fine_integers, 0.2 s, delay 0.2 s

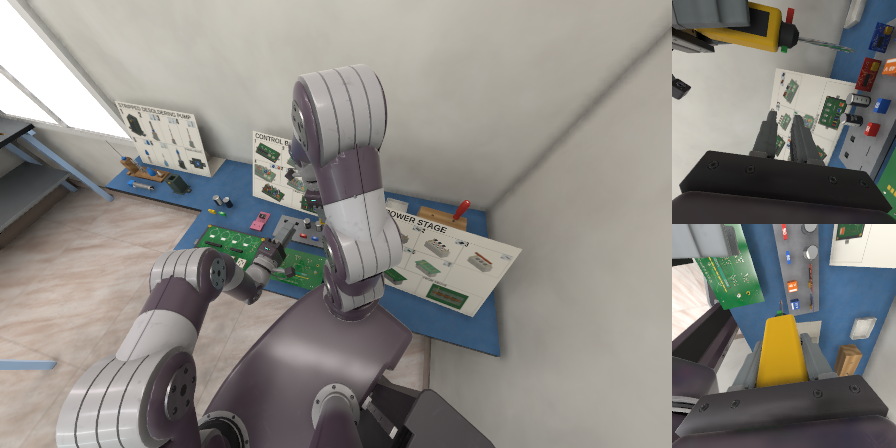R 267 -340 298, -20 -8 -98, 42 -91 -1, 46. L 355 -244 224, 27 -96 0, 0 0 -100, 22. Base. Head -49 57. Camera -12 -55 853, 35 -40 -84, -75 -66 0
26699,-33970,29762,30121,6672,-3346,4633,35483,-24397,22388,-2815,20689,-20775,2200,0,0,0,-8512,10003

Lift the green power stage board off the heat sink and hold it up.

24319,-43099,31392,28421,10971,-3128,3630,34789,-16047,18925,-2490,20846,-20948,2200,1,-2,0,-8507,10004
